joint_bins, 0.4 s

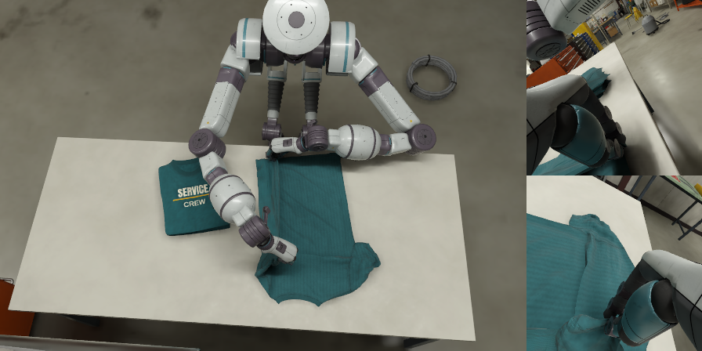R joints 120 17 -64 57 88 -80 -33, 944 -5 922, -4 -10 -99, 35 93 -11, 0, tips 20 47 154, 29 64 155, 7 61 154. L joints 95 46 -67 137 77 -53 -2, 481 -59 835, 2 -26 -97, -7 96 -26, 0, tips 19 -49 154, 31 -63 155, 6 -63 154. Torso joints 277. Base. Camera 1399 15 2638, -41 -6 -91, -8 100 -3

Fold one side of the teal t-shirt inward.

126 115 122 120 119 131 137 0 128 128 128 128 128 128 128 128 128 128 128 128 128 128 128 128 0 128 128 128 128 128 128 128 128 128 128 128 128 128
